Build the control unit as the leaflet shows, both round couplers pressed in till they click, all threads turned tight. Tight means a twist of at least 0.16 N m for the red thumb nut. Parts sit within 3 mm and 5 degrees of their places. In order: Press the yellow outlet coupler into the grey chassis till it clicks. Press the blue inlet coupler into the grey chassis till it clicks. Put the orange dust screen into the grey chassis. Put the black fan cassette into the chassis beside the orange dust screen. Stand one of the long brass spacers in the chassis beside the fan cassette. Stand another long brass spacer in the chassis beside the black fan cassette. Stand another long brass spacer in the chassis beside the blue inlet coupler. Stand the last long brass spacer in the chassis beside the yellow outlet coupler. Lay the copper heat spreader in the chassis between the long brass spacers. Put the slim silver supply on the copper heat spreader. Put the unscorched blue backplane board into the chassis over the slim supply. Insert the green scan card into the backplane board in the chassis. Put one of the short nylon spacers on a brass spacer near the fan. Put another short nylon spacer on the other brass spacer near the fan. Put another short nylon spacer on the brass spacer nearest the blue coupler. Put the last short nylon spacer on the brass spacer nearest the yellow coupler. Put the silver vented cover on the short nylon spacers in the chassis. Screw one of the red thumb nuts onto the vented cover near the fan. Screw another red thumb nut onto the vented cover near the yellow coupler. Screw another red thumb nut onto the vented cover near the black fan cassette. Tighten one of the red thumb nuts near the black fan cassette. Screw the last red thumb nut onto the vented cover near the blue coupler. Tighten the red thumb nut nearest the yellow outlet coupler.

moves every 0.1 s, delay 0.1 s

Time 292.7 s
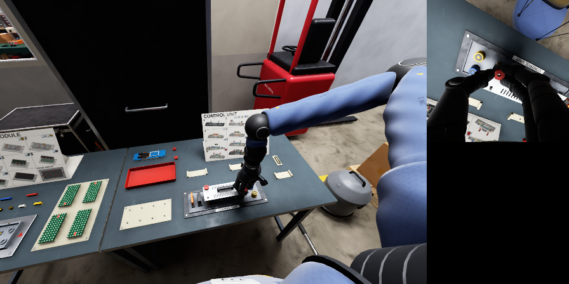C544 R532667347500600500411501454010t500483676i515515677m485515678e631542354 E488543

R498498496500549500500e505501497
R498498496500548500500e505502497
R498498496500548500500e505502497
R497498497501548500500e504503498
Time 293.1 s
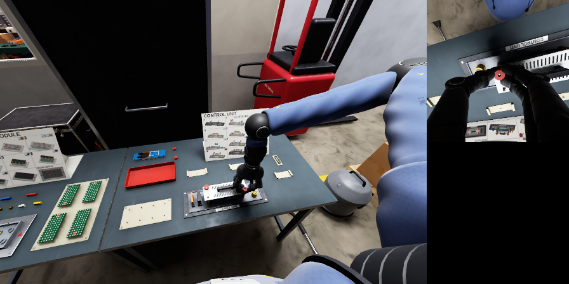C544 R532666347501600500403501524010t500483676i515515677m485516678e631542354 E488543

R497498497501548500500
R497498497500548500500e506504497
R497498497500546501500
R497498498500540500500e503501498
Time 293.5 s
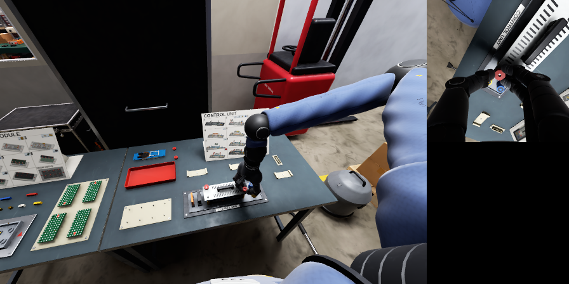C544 R532666346501600500441500581010t500484676i515516677m485516678e631543355 E488543

R498498498500524500500m500489496
hold
hold
Rt500511495i500494498m500490496
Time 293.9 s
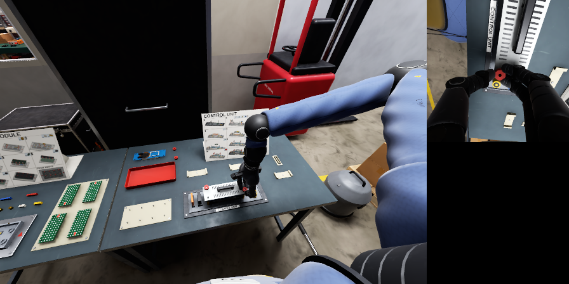C544 R532667346501600500475500597010t500484676i515516677m485517678e631543355 E488543

R498498499t500505498i500497499m500496498
R498497499500498500500t500499500i500501500m500501500
R498496499500486500500t500498500i500502500m500502500
R498494499500469500500t500498500i500503500m500503500
R499493499500457500500t500497500i500504500m500504500e505496496
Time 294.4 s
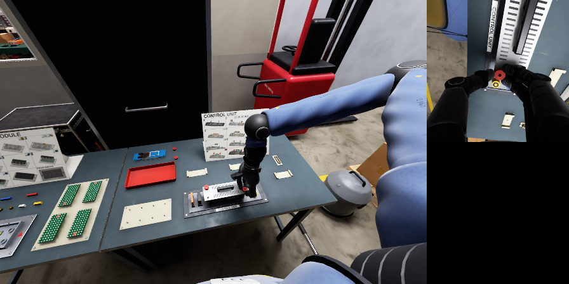C544 R532666346500600500468500595014t500482676i515518677m485518678e631543355 E488543

R499493499500452500500t500494500i500504501m500504500e505495496
R500494500500450500500e504495496
R500496500500451500500i500502501e505497496
R500499500500451500500e503498497
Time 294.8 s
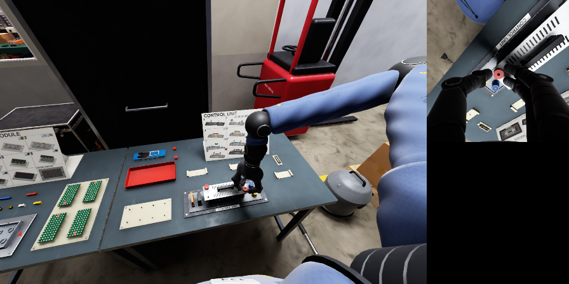C544 R532664347500600500416500554024t500476676i515522678m485523678e631540354 E488543

R499500499500451499500
R499498500500451499500i500501500
R499499500500452500500
R499499500500452500500e504499497
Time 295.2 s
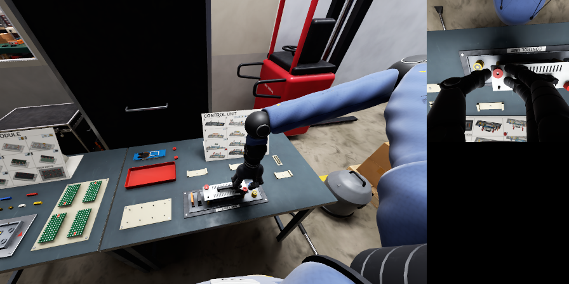C544 R532664347501600500401501486026t500475676i515523678m485524678e631540355 E488543

R499499499500452500500
R498498499500452500500
R498498499500452500500e502498498
R498499499500452499500
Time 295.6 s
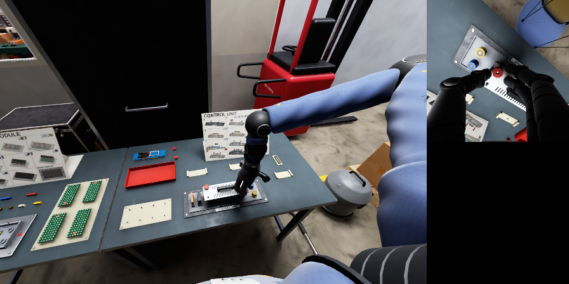C544 R532664347500600500433500426026t500475676i515523678m485524678e631540354 E488543

R498499499500451499500
R498499499500450500500e502499498
R499498499500450500500
R499498499500449500500
